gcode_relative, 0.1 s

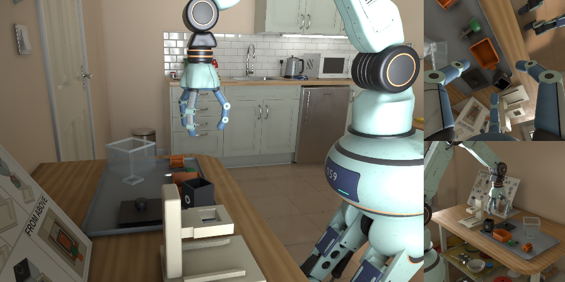R 465 -15 192, 0 -1 -100, -51 86 0, 90, tips 0 -57 147, 44 25 147, -44 25 147. Base. Camera 598 689 361, -22 -93 -28, -97 22 1

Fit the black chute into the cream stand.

G91 G1 X4.6 Y15.5 Z-12.8 A-0.4 B0.2 C3.5 S79.9
M100 (thumb) 0.0 3.6 0.0
